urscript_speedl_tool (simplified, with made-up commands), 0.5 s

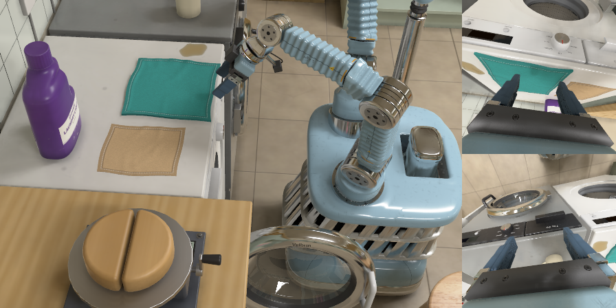R 96 1070 1716, -26 97 2, -8 0 -100, 94. L -26 1093 1281, -60 80 6, -10 0 -100, 75. Camera 2011, 0 73 68, 100 0 0

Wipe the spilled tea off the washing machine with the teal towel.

right: speedl(in_tool([0.000, 0.000, 0.000, 0.00, 0.00, 0.00]), a=5)
right: rq_move(0)
left: speedl(in_tool([-0.024, -0.061, 0.077, 0.00, -0.36, 0.00]), a=5)
left: rq_move(52)
